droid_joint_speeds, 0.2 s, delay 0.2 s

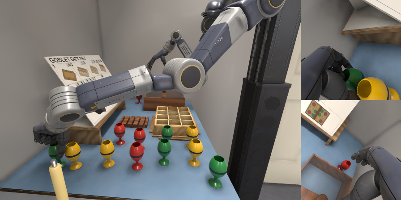R joints 28 12 -5 132 15 -108 -13, 383 -276 253, 0 0 -100, 100 0 0, 96, tips 15 -12 123, 21 106 124, 4 106 125, -13 107 122, -28 104 102. L joints 23 53 -1 24 47 -53 -84, 687 336 68, 22 1 -98, -78 60 -17, 27, tips 15 -17 124, 15 -74 126, 6 -43 74, -10 -40 66, -21 -39 60. Torso joints 684. Base. Camera 340 719 364, 9 -95 -30, -100 -9 -1

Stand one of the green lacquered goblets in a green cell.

[0.00, 0.00, 0.00, 0.00, 0.00, 0.00, 0.00, 0.00, 0.000, 0.000, 0.000, 0.000, 0.000, 0.000, 0.000, 0.000, 0.000, 0.000, 0.000, 0.000, 0.000, 0.000, 0.000, 0.03, -0.18, -0.11, 0.90, -0.24, -0.48, 0.61, 0.89, 0.002, -0.014, -0.001, 0.002, 0.011, 0.003, -0.004, 0.000, -0.009, 0.000, -0.002, -0.009, 0.004, -0.005, -0.009, 0.000, 0.000, 0.000, 0.00]
